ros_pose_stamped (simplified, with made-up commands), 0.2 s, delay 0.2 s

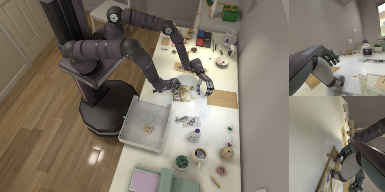R 594 153 14, 58 23 -78, -36 93 2, 12, tips 12 20 139, 15 60 139, 7 35 76, -9 33 66, -22 32 59. L 761 211 31, 31 -74 -60, -75 20 -63, 48, tips 14 -12 138, 21 -75 141, 4 -75 141, -12 -75 136, -28 -77 121. Camera 786 -651 1131, -28 48 -83, 86 52 0
right_pose: {position: {x: 0.5936, y: 0.1532, z: 0.0141}, orientation: {x: -0.169, y: 0.929, z: 0.068, w: 0.323}}
right_gripper: {position: 0.0125}
right_thumb: {thumb_x: 0.0122, thumb_y: 0.0203, thumb_z: 0.1390}
right_index: {index_x: 0.0147, index_y: 0.0603, index_z: 0.1392}
right_middle: {middle_x: 0.0066, middle_y: 0.0353, middle_z: 0.0756}
right_ring: {ring_x: -0.0089, ring_y: 0.0332, ring_z: 0.0660}
right_little: {little_x: -0.0221, little_y: 0.0323, little_z: 0.0594}
left_pose: {position: {x: 0.7610, y: 0.2112, z: 0.0314}, orientation: {x: 0.454, y: -0.771, z: 0.443, w: 0.058}}
left_gripper: {position: 0.0478}
left_thumb: {thumb_x: 0.0139, thumb_y: -0.0119, thumb_z: 0.1382}
left_index: {index_x: 0.0210, index_y: -0.0746, index_z: 0.1405}
left_middle: {middle_x: 0.0041, middle_y: -0.0748, middle_z: 0.1406}
left_ring: {ring_x: -0.0124, ring_y: -0.0751, ring_z: 0.1361}
left_little: {little_x: -0.0277, little_y: -0.0771, little_z: 0.1211}

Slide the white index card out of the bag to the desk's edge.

right_pose: {position: {x: 0.5899, y: 0.1540, z: 0.0374}, orientation: {x: -0.169, y: 0.932, z: 0.064, w: 0.314}}
right_gripper: {position: 0.0139}
right_thumb: {thumb_x: 0.0152, thumb_y: 0.0191, thumb_z: 0.1395}
right_index: {index_x: 0.0149, index_y: 0.0636, index_z: 0.1404}
right_middle: {middle_x: 0.0066, middle_y: 0.0353, middle_z: 0.0789}
right_ring: {ring_x: -0.0089, ring_y: 0.0322, ring_z: 0.0680}
right_little: {little_x: -0.0221, little_y: 0.0315, little_z: 0.0621}
left_pose: {position: {x: 0.7526, y: 0.2373, z: 0.0296}, orientation: {x: 0.480, y: -0.755, z: 0.444, w: 0.043}}
left_gripper: {position: 0.0506}
left_thumb: {thumb_x: 0.0106, thumb_y: -0.0096, thumb_z: 0.1382}
left_index: {index_x: 0.0209, index_y: -0.0749, index_z: 0.1405}
left_middle: {middle_x: 0.0041, middle_y: -0.0749, middle_z: 0.1408}
left_ring: {ring_x: -0.0124, ring_y: -0.0752, ring_z: 0.1361}
left_little: {little_x: -0.0276, little_y: -0.0773, little_z: 0.1211}
